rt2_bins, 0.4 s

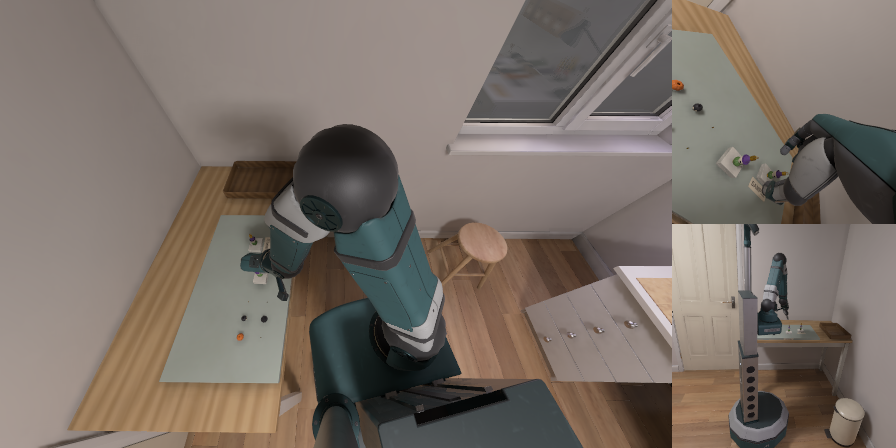R 347 333 223, 38 -2 -92, 28 95 9, 29, tips 15 16 124, 15 77 125, 6 43 74. Base. Camera 10 159 892, 55 -11 -83, -20 -98 0

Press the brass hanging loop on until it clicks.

1 128 128 128 128 128 128 179 128 128 128 128 128 128 128 128 128 128 128 128
